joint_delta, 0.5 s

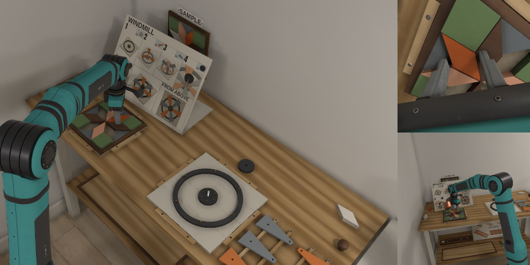R joints -41 12 99 0 69 -104, 592 454 35, 1 0 -100, -58 -82 0, 47. Camera 74 -638 1176, 45 54 -71, 81 -59 7

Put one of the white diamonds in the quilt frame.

R501496490500515499498
